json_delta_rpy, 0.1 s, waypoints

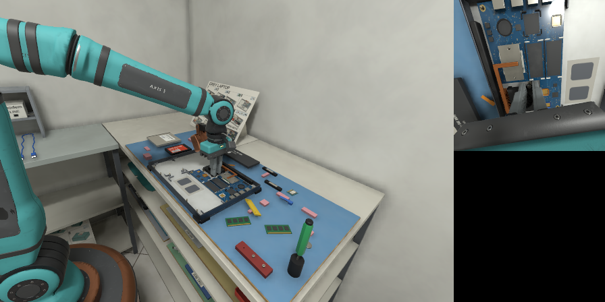R 621 -27 43, 0 0 -100, -95 -30 0, 13. Camera 328 -593 431, 46 78 -43, 87 -49 5

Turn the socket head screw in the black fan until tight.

{"arm": {"position": {"x": 0.4, "y": -0.3, "z": 0.8}, "rotation": {"roll": 0.0, "pitch": 0.3, "yaw": 43.1}}}
